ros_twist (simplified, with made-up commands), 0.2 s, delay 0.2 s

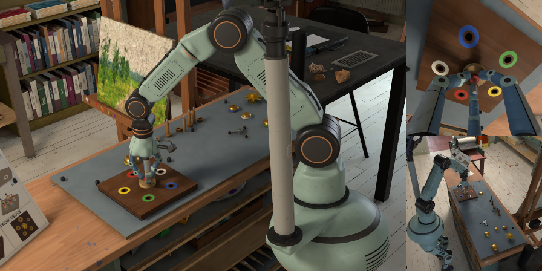R 412 271 963, 1 0 -100, 3 100 0, 19, tips 0 -16 147, 15 10 147, -17 9 147. Base. Camera -737 1057 1877, 65 -58 -49, -68 -73 -3

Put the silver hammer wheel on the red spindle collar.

twist: {linear: {x: 0.007, y: -0.089, z: 0.058}, angular: {x: 0.00, y: 0.00, z: -0.20}}
gripper: {position: 0.050}
thumb: {thumb_x: 0.000, thumb_y: 0.000, thumb_z: 0.000}
index: {index_x: 0.000, index_y: 0.000, index_z: 0.000}
middle: {middle_x: 0.005, middle_y: -0.001, middle_z: 0.000}
cmd_vel: {linear: {x: 0.000, y: 0.000}, angular: {z: 0.00}}
